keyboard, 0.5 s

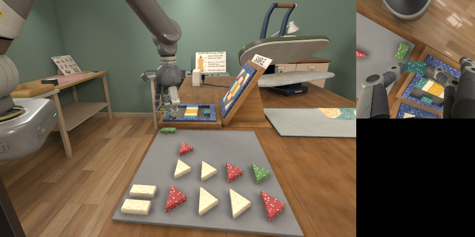R -39 261 769, 0 100 0, -31 0 95, 52, tips 0 -39 176, 30 111 167, 0 36 178, -30 111 168. Base. Camera 340, -1 36 93, 100 4 0

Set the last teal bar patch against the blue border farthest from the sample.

> d13 f13 w99 e19 x15
